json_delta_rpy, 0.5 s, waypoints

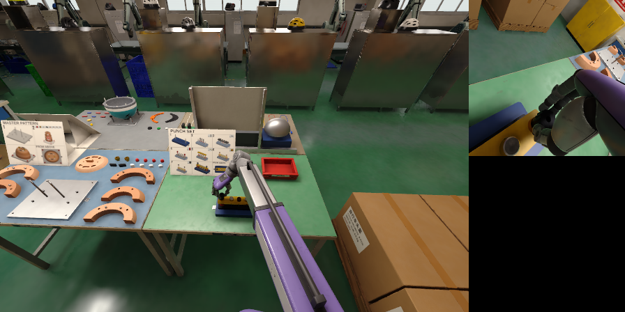R 602 348 118, 0 0 -100, -55 83 -1, 20, tips 16 31 121, 22 65 122, 4 67 123, -12 62 120, -28 64 107. Base. Camera 39 186 894, 74 13 -66, 17 -98 0

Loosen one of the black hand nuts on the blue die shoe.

{"arm": {"position": {"x": 4.4, "y": 0.9, "z": -0.1}, "rotation": {"roll": 0.1, "pitch": 0.2, "yaw": 36.6}, "grip": 0.23, "thumb": {"thumb_x": -0.3, "thumb_y": -1.0, "thumb_z": 0.0}, "index": {"index_x": -0.1, "index_y": 1.1, "index_z": 0.0}, "middle": {"middle_x": -0.2, "middle_y": 1.7, "middle_z": 0.1}, "ring": {"ring_x": 0.0, "ring_y": 1.0, "ring_z": 0.0}, "little": {"little_x": 0.0, "little_y": 1.0, "little_z": 0.0}}, "base": {"forward": 0.0, "left": 0.1, "turn_left": 0.0}}
